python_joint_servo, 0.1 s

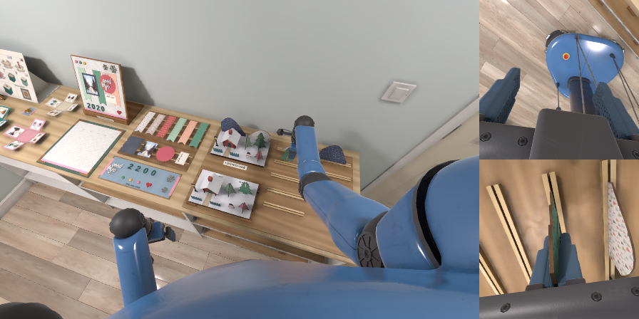R joints 19 31 53 0 -85 101, 584 -393 103, 0 0 -100, 87 -50 0, 7. L joints 5 -20 132 0 -112 -4, 299 232 187, 0 -1 -100, 0 -100 1, 94. Torso joints 817. Base. Camera 98 -15 930, 53 -12 -84, -22 -98 0
right.servo_j([0.338, 0.549, 0.932, -0.001, -1.480, 1.757])
right.gripper.move(0.007)
left.servo_j([0.079, -0.350, 2.298, 0.006, -1.949, -0.077])
left.gripper.move(0.094)
torso.move(0.817)
base.move(0.000, 0.000, 0.000)

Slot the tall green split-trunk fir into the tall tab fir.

right.servo_j([0.337, 0.549, 0.929, -0.001, -1.476, 1.758])
right.gripper.move(0.000)
left.servo_j([0.078, -0.348, 2.293, 0.006, -1.947, -0.076])
torso.move(0.820)
